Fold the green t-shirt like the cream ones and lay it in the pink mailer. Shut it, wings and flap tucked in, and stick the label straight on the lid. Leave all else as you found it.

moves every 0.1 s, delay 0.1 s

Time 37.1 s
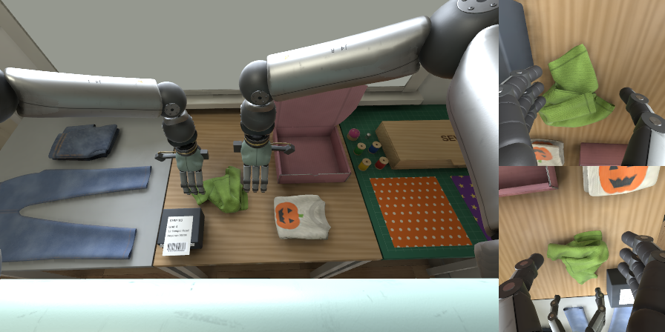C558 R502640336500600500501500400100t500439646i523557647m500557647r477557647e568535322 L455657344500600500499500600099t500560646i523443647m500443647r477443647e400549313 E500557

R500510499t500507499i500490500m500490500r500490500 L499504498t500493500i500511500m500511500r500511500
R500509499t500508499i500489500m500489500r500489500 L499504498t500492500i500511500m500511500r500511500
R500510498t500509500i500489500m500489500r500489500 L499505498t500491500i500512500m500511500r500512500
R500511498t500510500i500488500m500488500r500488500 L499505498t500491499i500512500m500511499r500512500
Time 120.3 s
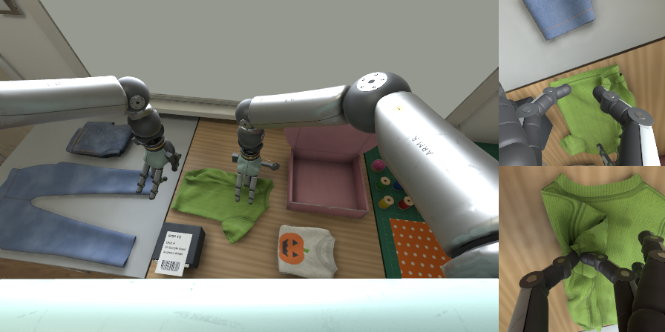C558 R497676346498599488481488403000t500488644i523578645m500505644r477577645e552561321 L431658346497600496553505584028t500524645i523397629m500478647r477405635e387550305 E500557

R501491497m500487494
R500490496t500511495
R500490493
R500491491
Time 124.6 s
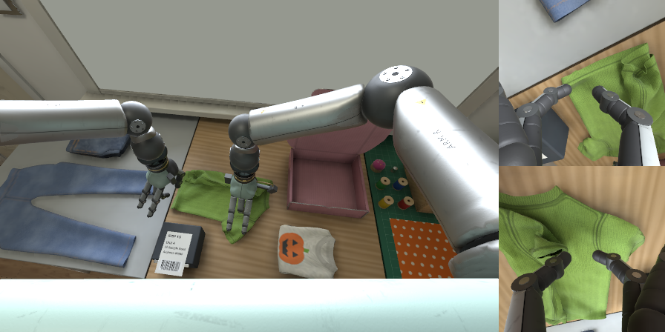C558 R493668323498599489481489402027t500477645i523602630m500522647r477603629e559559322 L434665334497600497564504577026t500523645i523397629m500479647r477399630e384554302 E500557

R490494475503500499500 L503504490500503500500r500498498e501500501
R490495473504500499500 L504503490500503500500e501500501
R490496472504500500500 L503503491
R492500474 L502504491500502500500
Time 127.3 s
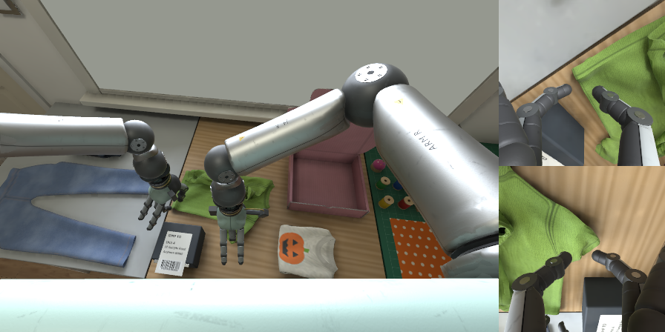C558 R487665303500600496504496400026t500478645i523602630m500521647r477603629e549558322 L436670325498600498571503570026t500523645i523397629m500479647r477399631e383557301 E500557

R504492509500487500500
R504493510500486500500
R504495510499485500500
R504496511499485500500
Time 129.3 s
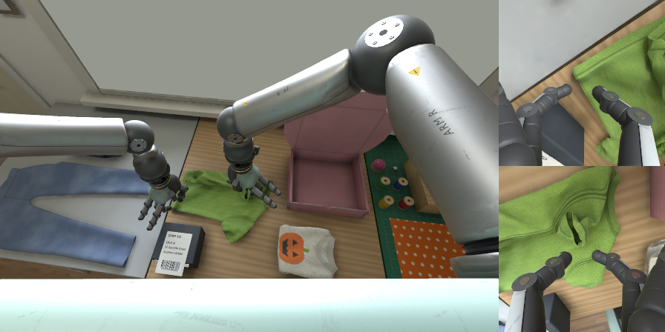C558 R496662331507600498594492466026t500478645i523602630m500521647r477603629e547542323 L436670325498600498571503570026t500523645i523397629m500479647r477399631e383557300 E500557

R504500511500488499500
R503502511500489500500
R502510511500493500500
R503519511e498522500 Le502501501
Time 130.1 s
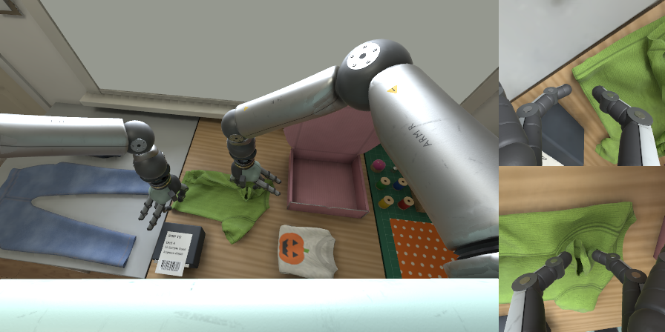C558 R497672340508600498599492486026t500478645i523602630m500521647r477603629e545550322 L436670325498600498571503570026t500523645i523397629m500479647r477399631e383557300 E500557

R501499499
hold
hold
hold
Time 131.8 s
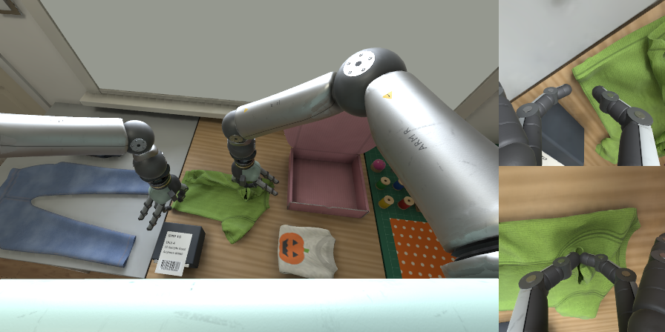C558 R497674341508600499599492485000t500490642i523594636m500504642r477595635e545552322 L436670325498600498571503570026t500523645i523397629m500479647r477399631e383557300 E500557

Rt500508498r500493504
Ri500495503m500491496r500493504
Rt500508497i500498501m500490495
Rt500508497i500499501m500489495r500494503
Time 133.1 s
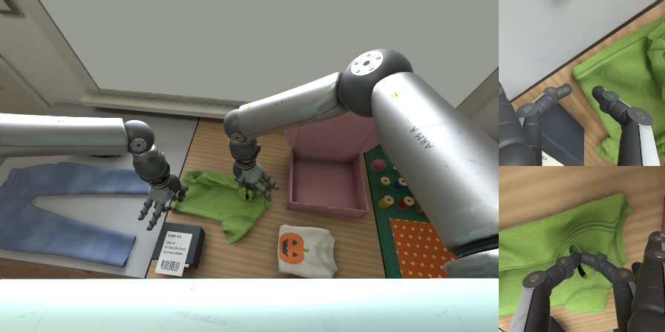C558 R499672339509600497594491466000t500492643i523588641m500504644r477577645e547553322 L436670325498600498571503570026t500523645i523397629m500479647r477399631e383557300 E500557

R503498494500514500500
R502498494499515500500m500486493
R502499494500516499500
R501499494500517499500
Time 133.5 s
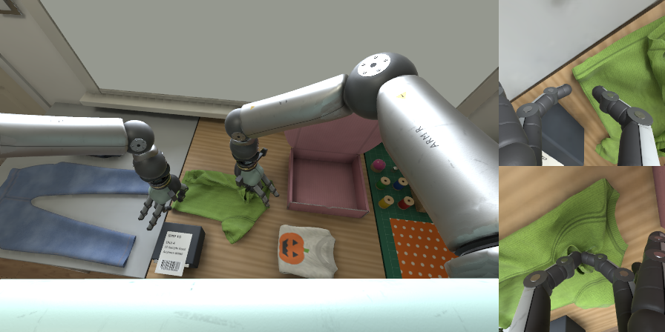C558 R499672337508600495585491449000t500492644i523588641m500505644r477577645e550554323 L436670325498600498571503570026t500523645i523397629m500479647r477399631e383557300 E500557

R500499493500518500500t500500501i500515488m500502502r500525484
R501500493500518500500t500502501m500500502
R501500493500518501500t500503501i500512490m500499502
R501501492500518501500t500505500m500496501
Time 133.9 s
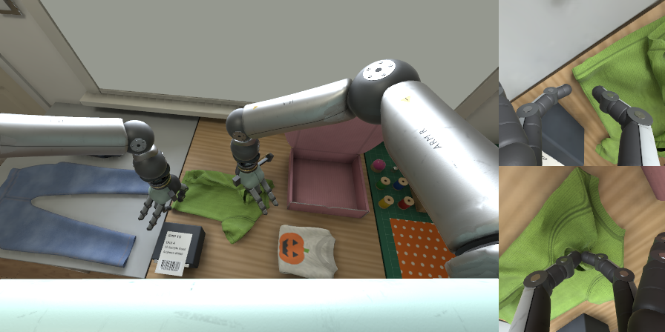C558 R499671335507599493567490426000t500491645i523596635m500506646r477595635e553557322 L436670325498600498571503570026t500523645i523397629m500479647r477399631e383557300 E500557

R501501492500518500500t500506500m500495500
R501500494500516500500t500503498m500496498
R500500497500509500500t500509496i500502498m500487494r500498502
Rt500514493i500499501m500480490r500495504
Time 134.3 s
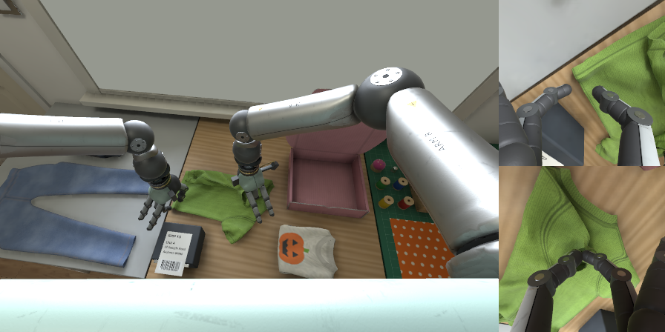C558 R499672332504600491545490411000t500492646i523599632m500506648r477602629e556560322 L436670325498600498571503570026t500523645i523397629m500479647r477399631e383557300 E500557

Rt500516492i500495504m500477488r500494505
Ri500494505r500494505
Ri500494504r500494505
Ri500495503r500493505
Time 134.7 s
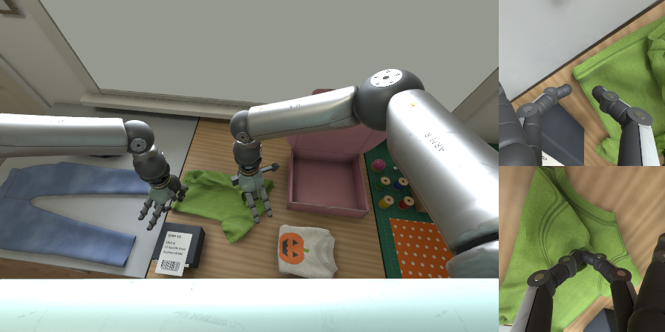C558 R499672332505599491543490410000t500494646i523596635m500505647r477597633e556561322 L436670325498600498571503570026t500523645i523397629m500479647r477399631e383557300 E500557

Ri500497502r500493504
Rr500493504
Rr500493504
Rr500493504
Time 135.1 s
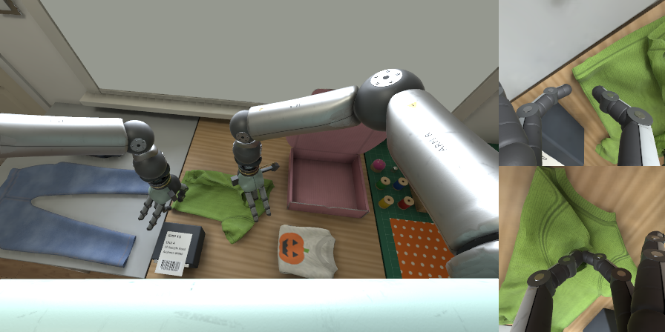C558 R499672332505599491543490410000t500494645i523586642m500505647r477588640e556560322 L436670325498600498571503570026t500523645i523397629m500479647r477399631e383557300 E500557

Ri500502498r500493504
Rr500494503
hold
hold
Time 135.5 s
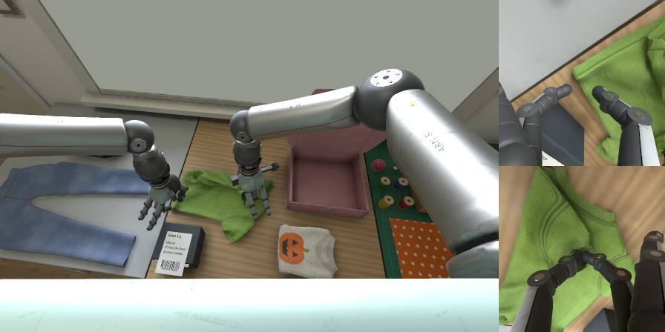C558 R499672332505599491543490410000t500494645i523585643m500505647r477580644e556560322 L436670325498600498571503570026t500523645i523397629m500479647r477399631e383557300 E500557

hold
Rr500499500
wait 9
R505500503501500501500i500503498
R508501506502500501500t500512494i500507496m500482490r500504498
R508502506502499501500t500502497i500513491m500494495r500512494
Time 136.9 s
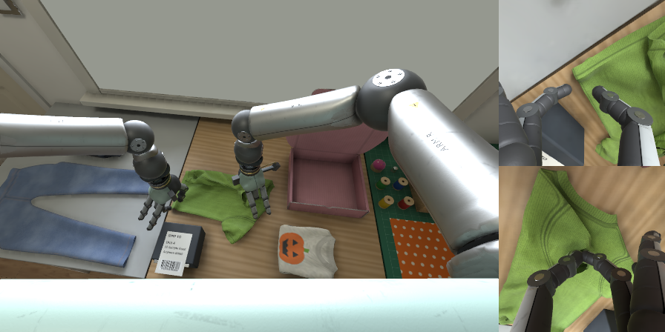C558 R500672333504600492543491410000t500494645i523583643m500505647r477578645e557560322 L436670325498600498571503570026t500523645i523397629m500479647r477399631e383557300 E500557

R504502504502499501500t500493499m500506499r500519489
R499504501502499501500t500491500i500515488m500508500
R494505498r500512491
R490503496r500509493
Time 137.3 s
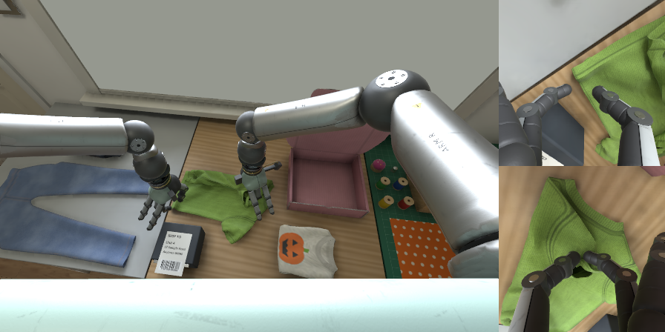C558 R501674335503600494545494411006t500488645i523596635m500511646r477595635e559561322 L436670325498600498571503570026t500523645i523397629m500479647r477399631e383557300 E500557

R488501495t500498500i500507494m500502500r500506495
R488501494i500504496
R488500493i500504496
R489500493i500501499
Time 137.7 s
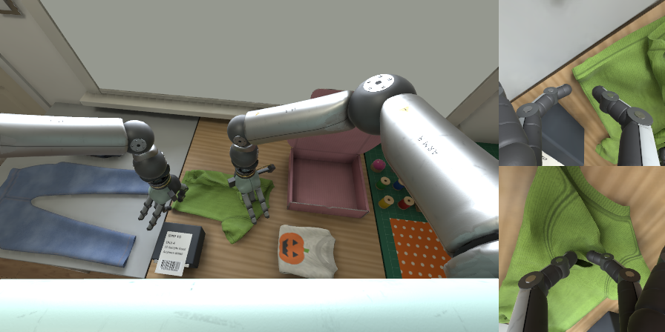C558 R495675333503600494545494411011t500485645i523601630m500514647r477602629e554562322 L436670325498600498571503570026t500523645i523397629m500479647r477399631e383557300 E500557

R489500494
R490501494
R490501494
R491501494
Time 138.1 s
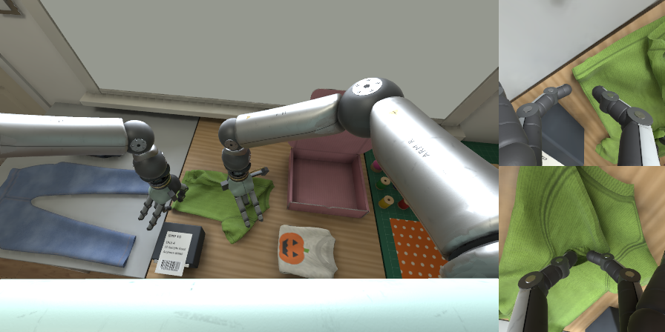C558 R490676330503600494544494411011t500485645i523603629m500514647r477603629e550564321 L436670325498600498571503570026t500523645i523397629m500479647r477399631e383557300 E500557

R492501495
R493501495
R494500495500501500500t500498500m500501500
R496495496500504500500t500495500m500505500
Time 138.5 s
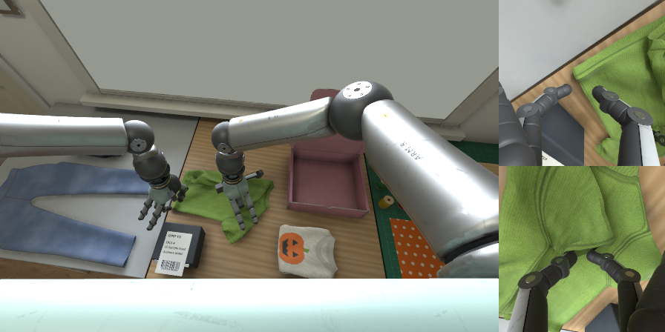C558 R486676328503600494544494411012t500485645i523602629m500514647r477603629e547565320 L436670325498600498571503570026t500523645i523397629m500479647r477399631e383557300 E500557

R498490498501507501500t500494500m500506500
R500488497501509501500
R501489495501511500500
R499488493501512500500
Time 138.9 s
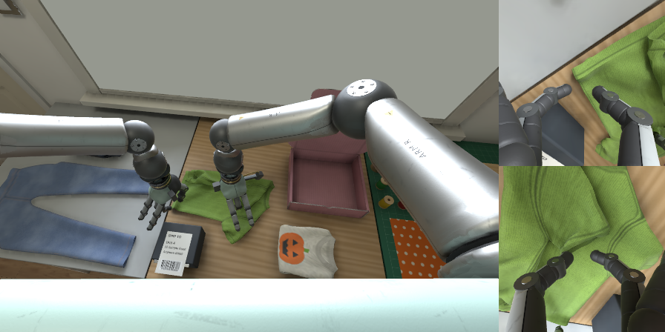C558 R485673327502600495534495406022t500479645i523602629m500519647r477603629e548564321 L436670325498600498571503570026t500523645i523397629m500479647r477399631e383557300 E500557

R499488492501512500500
R499490490501513500500
R499493488501514501500
R499495485501514501500
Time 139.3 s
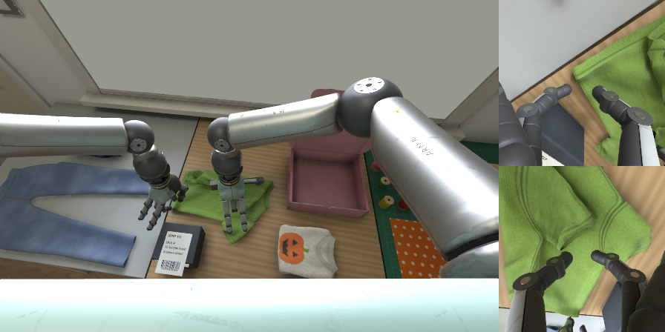C558 R485668324501600497515497401024t500479645i523602629m500520647r477603629e550564321 L436670325498600498571503570026t500523645i523397629m500479647r477399631e383557300 E500557

R500498482500513500500
R501499478500512500500
R501500473500511500500
R502501469500509500500e498503499
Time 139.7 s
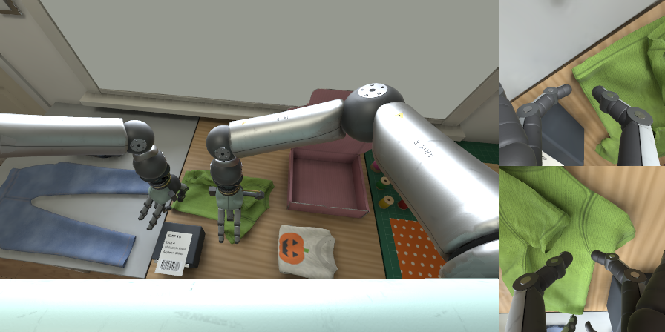C558 R484668316500600497496497400024t500478645i523602629m500520647r477603629e552566321 L436670325498600498571503570026t500523645i523397629m500479647r477399631e383557300 E500557

R502501468500509500500e495495501
R503501469500508500500e495498500
R503503471500507500500e497504499
R502502482
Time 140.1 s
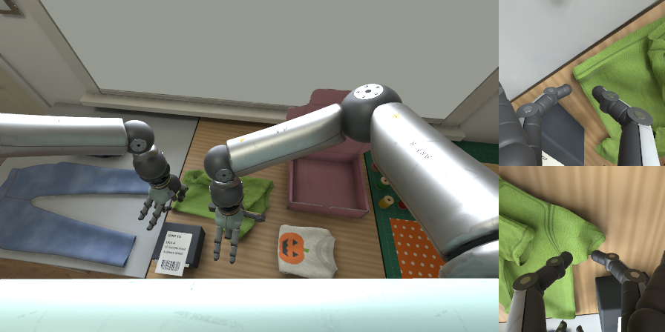C558 R485669303499600497483497402024t500478645i523602629m500520647r477603629e551567321 L436670325498600498571503570026t500523645i523397629m500479647r477399631e383557301 E500557

hold
R501499499499500500500
hold
hold
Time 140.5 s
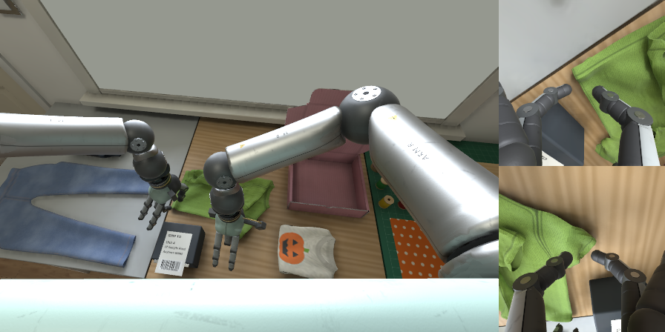C558 R485669300499600497480497402024t500478645i523602629m500520647r477603629e550567320 L436670325498600498571503570026t500523645i523397629m500479647r477399631e383557301 E500557

R500502496501499500500t500499500m500501500
R500505493501498500500
R500507492501497500500
R501508493501497500500
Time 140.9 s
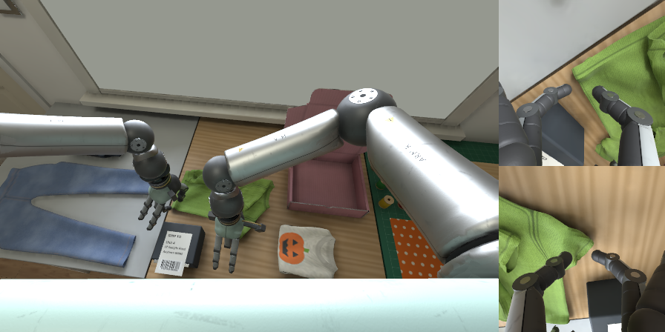C558 R485670298500600498482498402025t500478645i523602629m500521647r477603629e550568320 L436670325498600498571503570026t500523645i523397629m500479647r477399631e383557301 E500557

R501509495500498500500
R501511497500499500500
R501512498
R501511498
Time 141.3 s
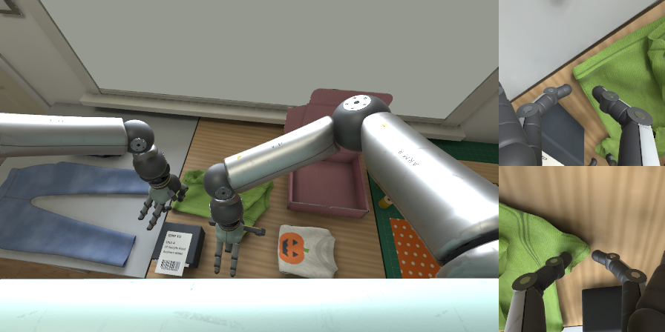C558 R485675296500600498485498401025t500478645i523602629m500521647r477603629e548571319 L436670325498600498571503570026t500523645i523397629m500479647r477399631e383557301 E500557

R501509498
R501508499t500502500m500498500
R501505500t500504499i500499501m500495498r500499501
R501503500t500501500i500500499m500498500r500500501
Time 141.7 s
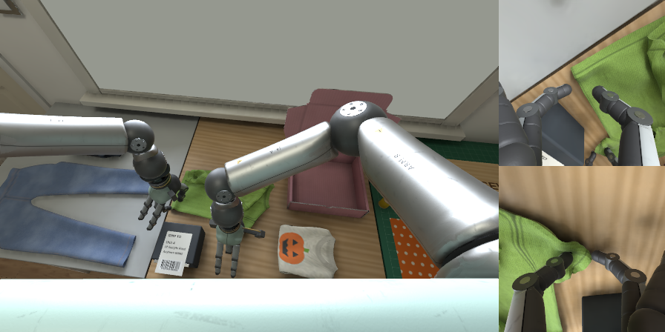C558 R485678297500600499485498401023t500479644i523602629m500520647r477603629e548574318 L436670325498600498571503570026t500523645i523397629m500479647r477399631e383557301 E500557

R501503500t500499500i500500499
R501502501t500505499i500498501m500491497r500498502
R501502501t500511497i500497503m500481493r500495504
R501502501t500514495i500496504m500476489r500493506
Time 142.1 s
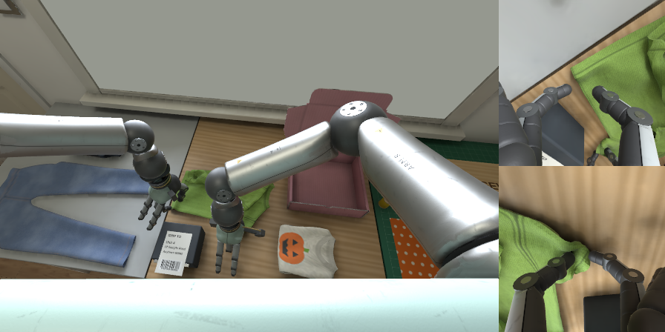C558 R485679298500600499485499401013t500483643i523601630m500514645r477601631e548573318 L436670325498600498571503570026t500523645i523397629m500479647r477399631e383557301 E500557

R502501501t500513495i500494505r500493505
Rt500511496i500494505m500486494r500494505
R501501501i500494505r500493505
R501501502t500511496i500493504r500493504
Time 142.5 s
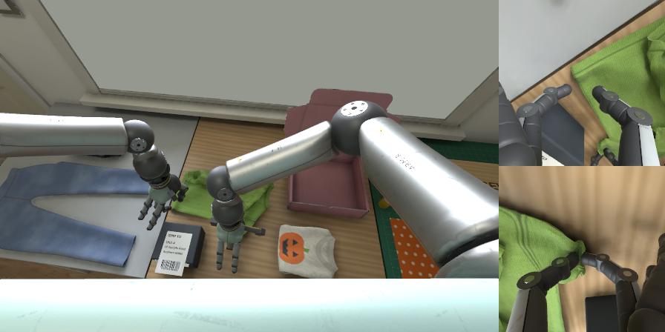C558 R485679298500600498485498401000t500488642i523595635m500506642r477593637e549573318 L436670325498600498571503570026t500523645i523397629m500479647r477399631e383557301 E500557

R502500502t500511496i500493504m500485493r500495503
R502501503i500493504r500496503
Ri500493504m500484493r500494503
Rt500511496i500493504r500497502
